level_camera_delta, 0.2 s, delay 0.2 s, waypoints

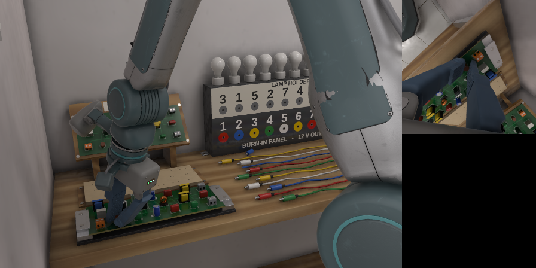R -175 366 621, -28 94 20, -77 -35 54, 10. Base. Camera 398, -1 32 95, 100 3 0

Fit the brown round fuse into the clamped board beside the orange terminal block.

R500503500500500500498 B499500500
